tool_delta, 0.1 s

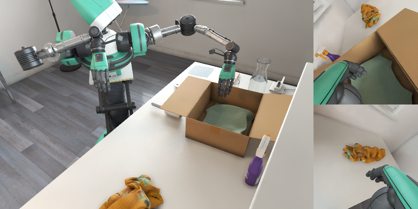R -260 527 882, 0 100 0, 16 0 -99, 96, tips 15 -12 123, 21 106 124, 4 106 125, -13 107 122, -28 104 102. L 313 672 995, 0 100 -1, 39 1 92, 87, tips 16 3 124, 21 -97 125, 4 -100 125, -13 -100 121, -28 -101 104. Camera 852, -3 60 80, 100 5 0

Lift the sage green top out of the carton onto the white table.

R500500500 L513508553501500499486t499493500i500507500m500513500r500512500l501507503
